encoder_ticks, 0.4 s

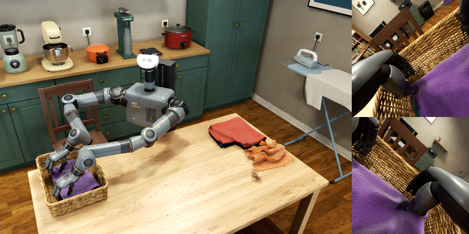R joints 61 69 -69 112 30 -80 94, 657 -261 831, 22 -13 -97, 85 -47 26, 26, tips 17 25 124, 25 68 125, 6 69 125, -15 69 121. L joints 79 3 -48 38 51 -50 12, 769 -122 822, 12 -8 -99, -81 56 -15, 27, tips 17 -25 124, 25 -69 125, 6 -69 124, -15 -69 121. Torso joints 472. Base. Camera 1532 722 1915, -80 -29 -53, -36 93 3
2744,2836,1266,3322,2389,1139,3120,26,17,25,124,25,68,125,6,69,125,-15,69,121,2952,2083,1504,2480,2625,1476,2185,27,17,-25,124,25,-69,125,6,-69,124,-15,-69,121,472,0,0,2048

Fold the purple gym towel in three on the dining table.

2729,2825,1257,3301,2369,1159,3126,27,17,25,124,25,68,125,6,69,125,-15,69,121,2967,2050,1498,2411,2642,1510,2161,27,17,-25,124,26,-68,125,6,-69,124,-15,-69,121,472,0,0,2048
